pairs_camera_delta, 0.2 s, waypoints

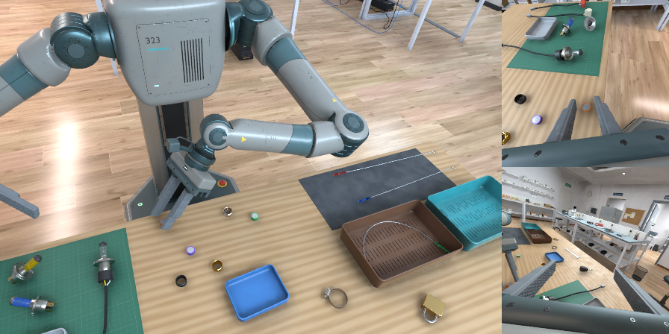R -407 115 526, 89 45 -6, -34 57 -75, 128. L -221 127 822, -54 81 23, -63 -58 52, 40. Camera 706, 6 -71 -70

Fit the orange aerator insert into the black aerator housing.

R: position x=+1 y=+0 z=+0 rotation rx=-0.1 ry=+0.0 rz=+0.0 | L: position x=+1 y=+0 z=-1 grip=-25
